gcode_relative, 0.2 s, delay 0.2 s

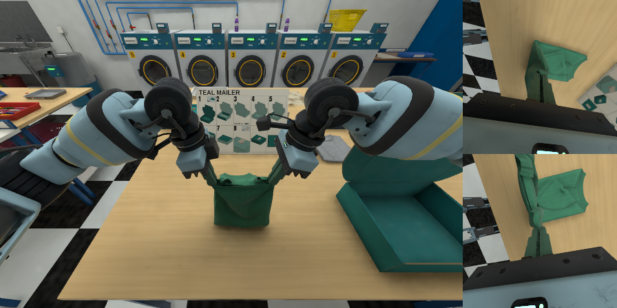R 443 -109 201, -1 27 -96, 100 -1 -1, 3. L 443 50 199, -2 -25 -97, 100 -1 -1, 3. Base. Head 0 42. Camera 192 0 512, 74 0 -67, 0 -100 0

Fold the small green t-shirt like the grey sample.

T1 G91 G1 X11.6 Y0.1 Z-4.2 A0.0 B0.3 C0.0 S0.0
T2 G91 G1 X11.5 Y0.2 Z-3.8 A0.0 B0.4 C-0.1 S0.0
